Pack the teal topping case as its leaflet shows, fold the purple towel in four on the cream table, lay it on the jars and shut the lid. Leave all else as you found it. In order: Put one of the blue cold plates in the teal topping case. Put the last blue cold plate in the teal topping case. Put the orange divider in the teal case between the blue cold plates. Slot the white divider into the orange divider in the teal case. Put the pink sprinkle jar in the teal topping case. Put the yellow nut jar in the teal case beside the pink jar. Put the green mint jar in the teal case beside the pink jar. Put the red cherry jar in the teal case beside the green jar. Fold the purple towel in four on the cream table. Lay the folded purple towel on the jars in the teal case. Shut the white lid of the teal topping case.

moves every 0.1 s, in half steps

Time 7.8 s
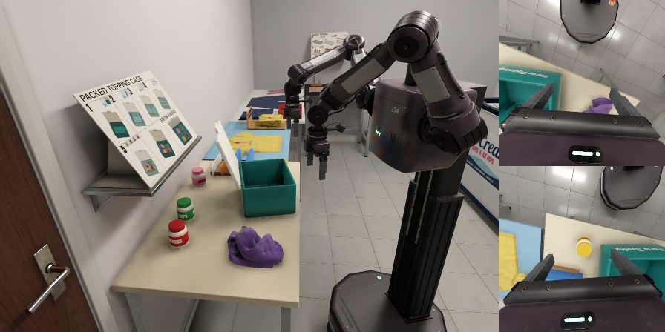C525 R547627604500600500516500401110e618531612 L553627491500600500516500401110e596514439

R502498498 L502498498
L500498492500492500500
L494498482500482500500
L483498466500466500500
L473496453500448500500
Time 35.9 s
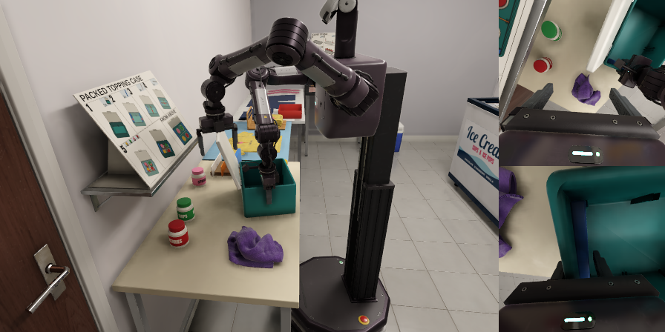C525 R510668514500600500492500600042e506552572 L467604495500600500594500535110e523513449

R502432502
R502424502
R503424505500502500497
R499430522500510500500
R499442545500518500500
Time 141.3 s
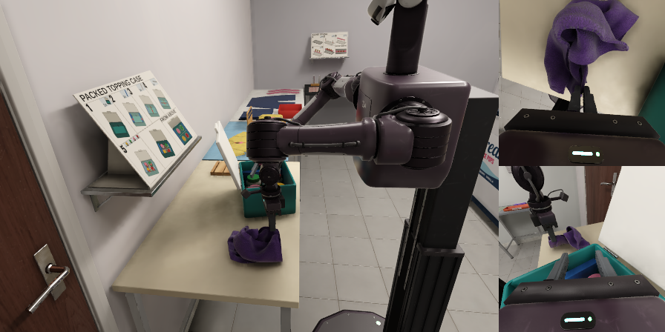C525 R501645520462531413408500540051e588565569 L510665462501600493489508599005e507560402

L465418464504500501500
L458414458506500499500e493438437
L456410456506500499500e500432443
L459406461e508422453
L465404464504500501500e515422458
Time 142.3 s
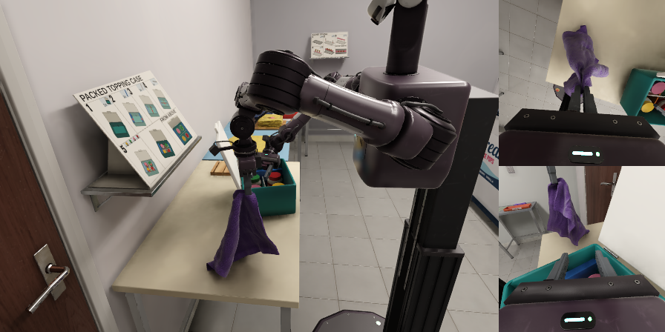C525 R501645520462531413408500540051e588565569 L492616445501600499489501599005e512524377

L487416485e532444493
L489414485502500500500e535444497
L490412488e539444500
L490414488e538452504
L492414488e543450511
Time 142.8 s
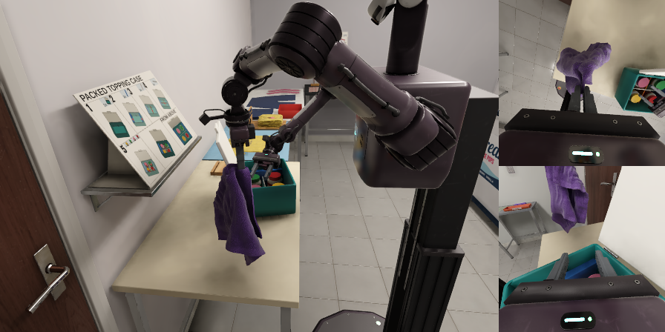C525 R501645520462531413408500540051e588565569 L488593442501600500489500599005e523508375

L494412490e544452516
L495412493e545454520
L496418491e546458524
L498426491e542466525
L499438494e529478525
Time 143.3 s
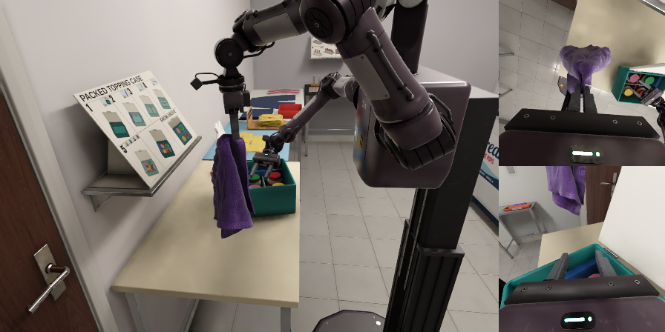C525 R501645520462531413408500540051e587565569 L486570440501600500489500599005e536496379

L499452496e520484523
L499468496e513490517
L499482496e508496512
L501492496
L503496497502502500500
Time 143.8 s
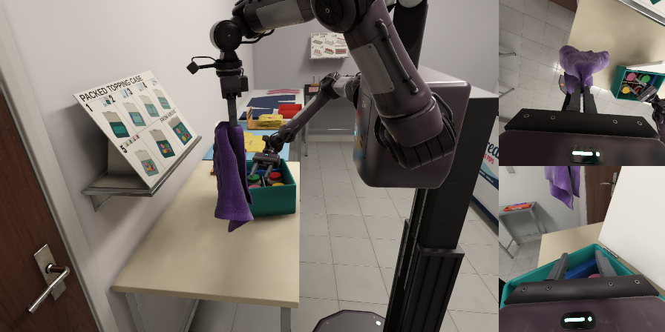C525 R501645520462531413408500540051e587565569 L485562440501600500489500599005e540493383

hold
L503498497502500500500
hold
hold
hold
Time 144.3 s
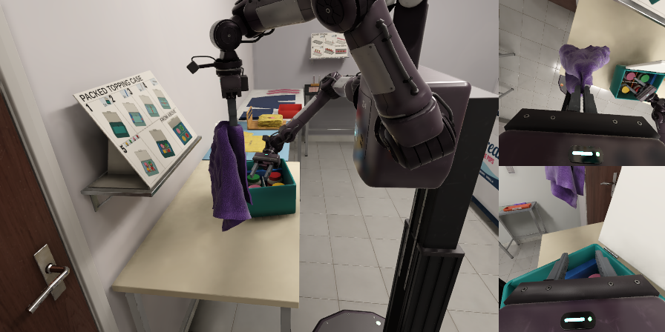C525 R501645520462531413408500540051e587565569 L485562439501600501489499599005e540493382

hold
L503500497
L505500495
hold
hold
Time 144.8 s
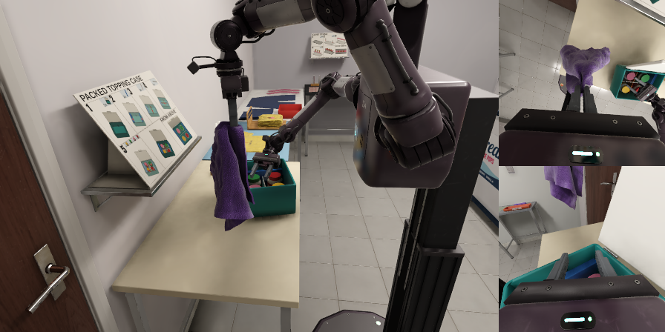C525 R501645520462531413408500540051e587565569 L486562439501600501489499599005e540493382

hold
hold
hold
hold
hold
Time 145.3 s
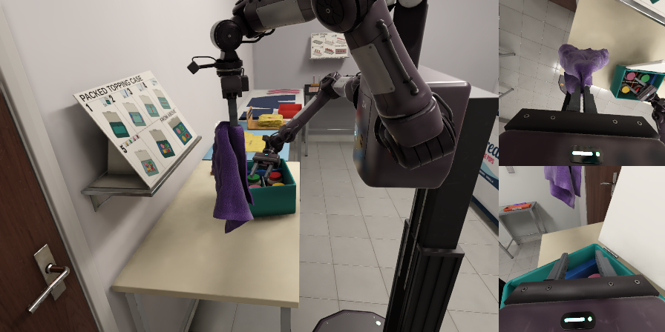C525 R501645520462531413408500540051e587565569 L486562439501600501489499599005e540493382

hold
hold
hold
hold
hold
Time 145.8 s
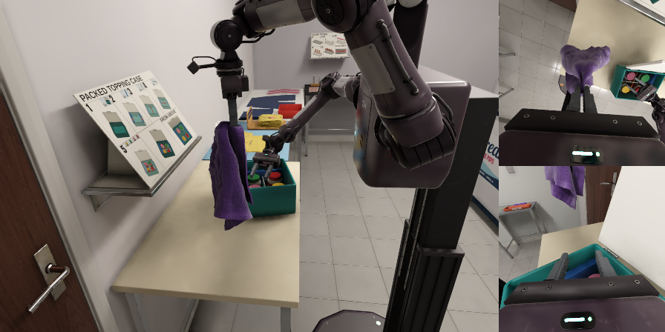C525 R501645520462531413408500540051e587565569 L486562439501600501489499599005e540493382

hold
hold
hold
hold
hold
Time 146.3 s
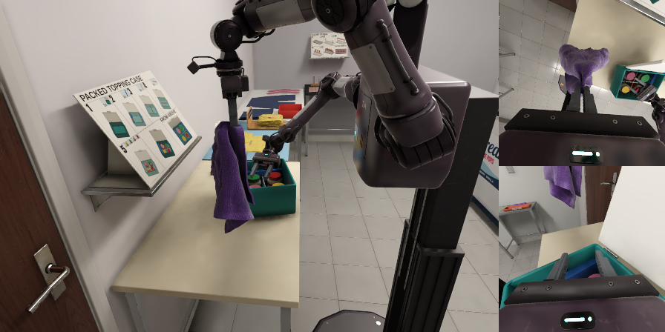C525 R501645520462531413408500540051e587565569 L486562439501600501489499599005e540493382

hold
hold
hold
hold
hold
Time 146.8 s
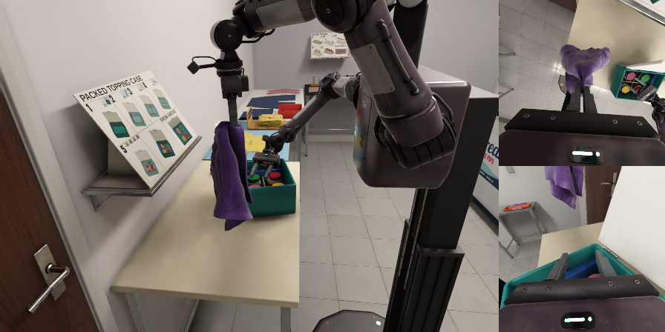C525 R501645520462531413408500540051e587565569 L486562439501600501489499599005e540493382

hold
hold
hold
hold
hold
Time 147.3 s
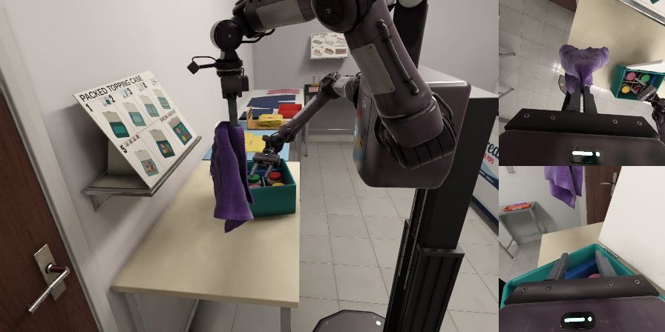C525 R501645520462531413408500540051e587565569 L486562439501600501489499599005e540493382

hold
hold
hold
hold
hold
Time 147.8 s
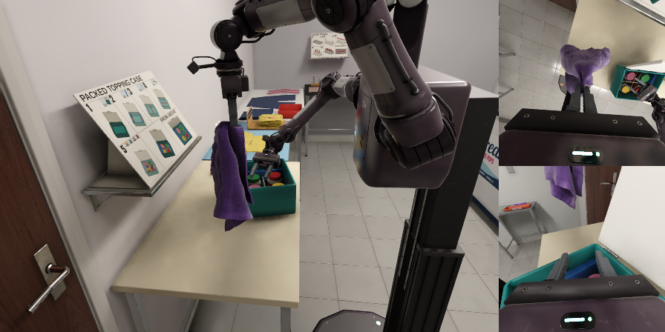C525 R501645520462531413408500540051e587565569 L486562439501600501489499599005e540493382

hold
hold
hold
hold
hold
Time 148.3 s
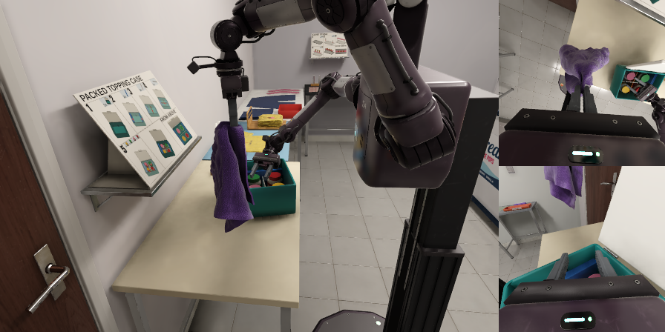C525 R501645520462531413408500540051e587565569 L486562439501600501489499599005e540493382

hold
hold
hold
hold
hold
